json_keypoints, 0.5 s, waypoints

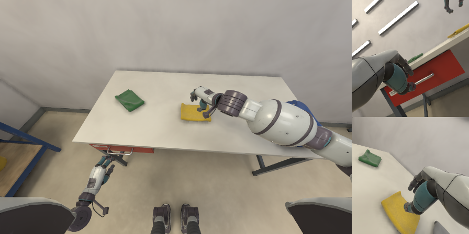R 603 -118 981, 28 13 -95, 87 38 31, 45, tips 21 25 153, 30 90 155, 6 91 155. L 325 376 769, 70 -4 -71, -71 4 -70, 24, tips 21 -35 153, 30 -80 155, 6 -80 155. Base. Head 0 55. Camera 154 0 1488, 57 0 -82, 0 -100 0
{"right": {"points": [569.0, -133.0, 1095.3, 574.2, -130.3, 971.1, 630.9, -105.3, 991.1], "thumb": [21.4, 24.9, 153.2], "index": [29.7, 90.3, 154.8], "middle": [5.6, 90.5, 154.8]}, "left": {"points": [240.9, 381.2, 854.0, 309.3, 376.9, 753.0, 340.9, 375.2, 784.2], "thumb": [21.4, -35.4, 153.2], "index": [30.0, -80.2, 154.8], "middle": [5.6, -80.4, 154.5]}, "base": [0.0, 0.0, 0.000], "head": [0.001, 0.959]}

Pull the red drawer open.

{"right": {"points": [568.8, -133.1, 1095.4, 574.1, -130.3, 971.2, 630.7, -105.3, 991.2], "thumb": [21.3, 24.8, 152.9], "index": [29.7, 90.8, 154.9], "middle": [5.4, 91.3, 154.0]}, "left": {"points": [262.6, 379.3, 843.2, 328.9, 375.0, 740.1, 364.7, 373.1, 775.5], "thumb": [21.4, -32.4, 153.2], "index": [30.0, -83.2, 154.8], "middle": [5.6, -83.4, 154.5]}, "base": [0.0, 0.2, 0.000]}
